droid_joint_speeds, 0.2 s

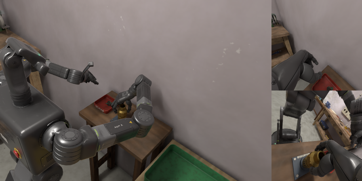R joints 77 17 -79 59 113 -93 -94, 484 -56 100, -1 1 -100, -71 71 1, 56, tips 16 11 124, 24 81 125, 6 81 125, -10 40 66, -22 39 59. L joints 74 44 -82 124 25 -102 151, 503 184 177, 60 -28 -75, -42 -91 0, 15, tips 14 -26 124, 15 -68 126, 7 -43 74, -10 -40 66, -21 -39 60. Torso joints 351. Base. Camera -246 -673 1040, 63 46 -63, 64 -77 8

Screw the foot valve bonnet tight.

[-0.07, 0.24, 0.07, 0.37, -0.06, 0.42, 0.71, 0.50, -0.004, -0.027, 0.000, 0.000, 0.035, 0.000, 0.000, 0.031, 0.000, 0.000, 0.000, 0.000, 0.000, 0.000, 0.000, 0.00, 0.00, 0.00, 0.00, 0.00, 0.00, 0.00, 0.85, 0.000, 0.000, 0.000, 0.000, 0.000, 0.000, 0.000, 0.000, 0.000, 0.000, 0.000, 0.000, 0.000, 0.000, 0.000, 0.000, 0.000, 0.000, 0.00]
